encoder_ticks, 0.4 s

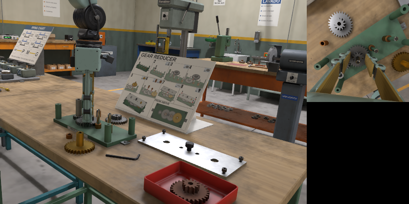R joints 7 30 126 0 25 34, 620 -73 54, 0 0 -100, -65 -76 0, 54. Torso joints 81. Base. Camera 37 -883 356, 74 63 -24, 66 -75 7
2128,2384,3482,2046,2327,2435,54,81,0,0,2048

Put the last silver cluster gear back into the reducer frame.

2129,2328,3455,2047,2410,2434,54,81,0,0,2048
